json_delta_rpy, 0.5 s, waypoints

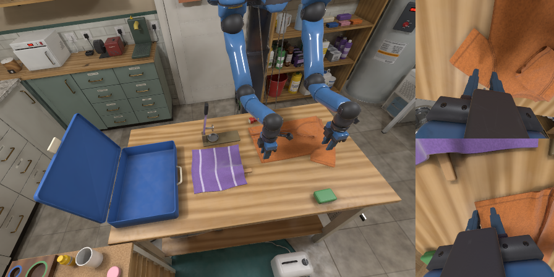R 631 -165 47, -1 0 -100, -100 0 1, 26. L 643 144 56, 0 0 -100, -100 0 0, 28. Base. Camera 1157 -458 837, -66 2 -75, 13 99 -8

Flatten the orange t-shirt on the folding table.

{"right": {"position": {"x": 2.9, "y": -2.8, "z": -2.2}, "rotation": {"roll": 0.1, "pitch": -0.7, "yaw": 0.0}}, "left": {"position": {"x": 72.0, "y": -3.1, "z": -11.6}, "rotation": {"roll": -0.3, "pitch": -0.2, "yaw": -0.4}}, "base": {"forward": 0.0, "left": -0.1, "turn_left": 0.0}}
